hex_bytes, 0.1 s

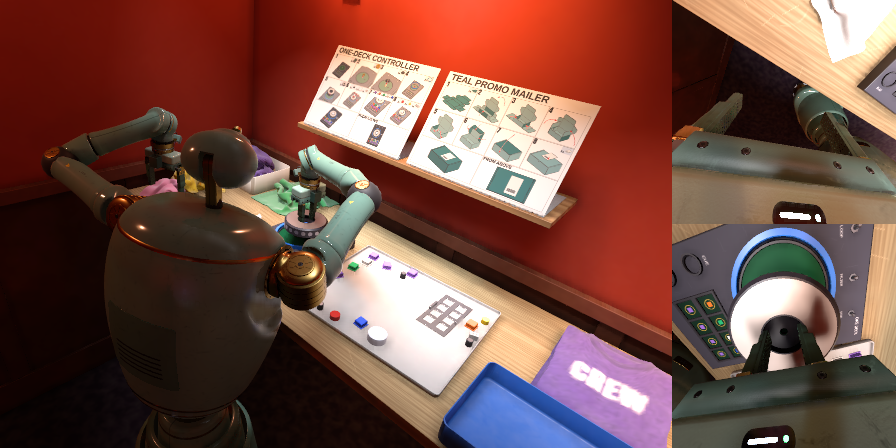R -23 696 1257, 0 100 -1, 70 1 71, 37. L -480 627 1256, -1 100 0, 91 1 -42, 110. Base. Camera 826, 5 49 87, 99 -11 0

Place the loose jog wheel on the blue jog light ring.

85280C8338008008008A7800800800800800800000800800800
